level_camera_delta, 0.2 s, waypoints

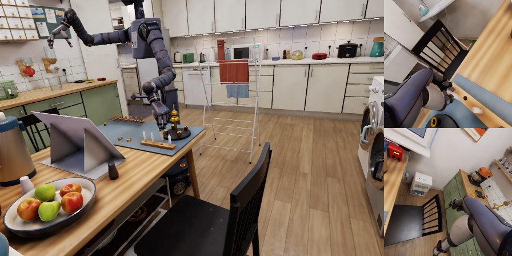R -873 -43 1591, 0 100 0, -85 0 -53, 96, tips 15 -12 123, 21 106 124, 4 106 125, -13 107 122, -28 104 102. L -193 402 1098, 0 100 0, -60 1 80, 1, tips 15 -40 124, 25 -57 126, 6 -54 124, -9 -40 58, -21 -40 53. Base. Camera 1270, -3 35 93, 100 7 0

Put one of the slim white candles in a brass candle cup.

R500500501500500500500 L536417551500500500499t501490497i498507498m500503498r499499499l500499499 B500500500
